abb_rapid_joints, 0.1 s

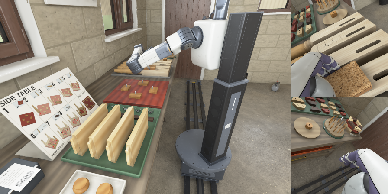R joints 58 60 -28 112 -118 97 -147, 540 -338 1063, 0 0 -100, 100 0 0, 96, tips 15 -12 123, 21 106 124, 4 106 125, -13 107 122, -28 104 102. L joints 43 50 -43 94 80 -63 -5, 567 218 846, -15 -21 -97, -80 60 0, 56, tips 14 -10 125, 21 -81 125, 4 -80 125, -12 -79 122, -28 -77 109. Torso joints 648. Base. Camera -704 811 1284, 81 -34 -47, -41 -91 -3
T_ROB_R: MoveAbsJ [58.4,59.7,-28.5,112.0,-117.5,96.7,-146.6], vmax, fine, tool0;
T_ROB_R: g_MoveTo 96.0;
T_ROB_R: Set_thumb [14.9,-12.0,123.1];
T_ROB_R: Set_index [21.1,105.6,124.2];
T_ROB_R: Set_middle [3.9,106.3,125.3];
T_ROB_R: Set_ring [-12.5,106.7,121.6];
T_ROB_R: Set_little [-28.1,104.4,102.2];
T_ROB_L: MoveAbsJ [43.1,49.8,-43.0,94.0,80.2,-63.2,-4.8], vmax, fine, tool0;
T_ROB_L: g_MoveTo 55.8;
T_ROB_L: Set_thumb [14.5,-10.0,124.5];
T_ROB_L: Set_index [20.9,-81.2,125.4];
T_ROB_L: Set_middle [4.0,-80.3,125.2];
T_ROB_L: Set_ring [-12.5,-78.8,121.6];
T_ROB_L: Set_little [-28.0,-77.2,109.1];
Set_torso [647.9];
Set_base [0.0,0.0,0.0];

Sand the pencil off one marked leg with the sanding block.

T_ROB_R: MoveAbsJ [58.5,59.5,-28.6,111.8,-117.6,96.8,-146.6], vmax, fine, tool0;
T_ROB_L: MoveAbsJ [44.0,49.3,-42.4,89.2,82.3,-63.9,-9.6], vmax, fine, tool0;
T_ROB_L: g_MoveTo 40.7;
T_ROB_L: Set_thumb [14.6,-53.3,112.6];
T_ROB_L: Set_index [20.5,-57.9,121.3];
T_ROB_L: Set_middle [4.0,-66.5,122.1];
T_ROB_L: Set_ring [-12.1,-72.0,120.5];
T_ROB_L: Set_little [-27.4,-74.6,109.2];
Set_base [-0.1,0.1,0.0];
